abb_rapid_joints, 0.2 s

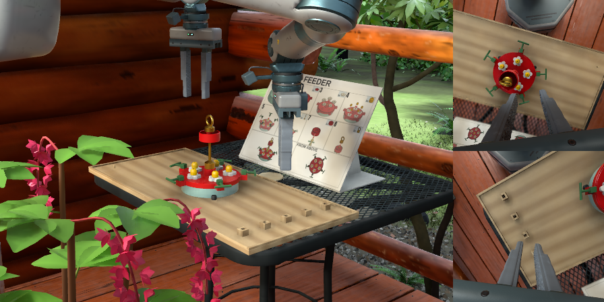R joints 53 75 -78 115 -110 72 -80, 449 -461 879, 1 0 -100, 85 52 1, 22. L joints 84 -3 -95 78 -95 84 -96, 576 -148 988, 0 -1 -100, -3 100 -1, 44. Torso joints 819. Camera -816 -1031 1292, 84 48 -27, 50 -87 0
T_ROB_R: MoveAbsJ [52.8,75.1,-78.3,114.8,-109.9,71.8,-79.5], vmax, fine, tool0;
T_ROB_R: g_MoveTo 21.9;
T_ROB_L: MoveAbsJ [83.7,-3.1,-94.8,78.5,-95.4,84.0,-96.4], vmax, fine, tool0;
T_ROB_L: g_MoveTo 43.7;
Set_torso [819.3];

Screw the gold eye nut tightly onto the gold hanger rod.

T_ROB_R: MoveAbsJ [52.7,75.2,-78.3,114.8,-109.9,71.7,-79.6], vmax, fine, tool0;
T_ROB_L: MoveAbsJ [83.6,2.8,-95.1,81.1,-95.4,83.4,-99.7], vmax, fine, tool0;
